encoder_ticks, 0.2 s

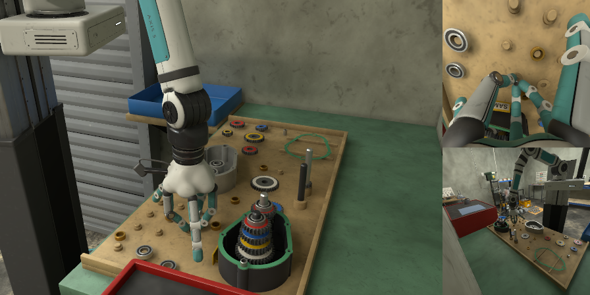R joints 43 59 102 0 20 -75, 422 -336 34, 0 0 -100, 85 53 0, 8, tips 0 -11 147, 107 -35 134, 7 9 147, -8 10 147, -107 -35 134. Torso joints 837. Base. Camera 527 -1002 527, -6 90 -43, 100 6 0
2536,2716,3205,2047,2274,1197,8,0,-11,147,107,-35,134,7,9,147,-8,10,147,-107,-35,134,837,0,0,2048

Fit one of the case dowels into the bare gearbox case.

2536,2715,3205,2047,2274,1197,0,0,-5,143,101,-33,139,2,5,143,-4,5,143,-102,-33,139,837,0,0,2048
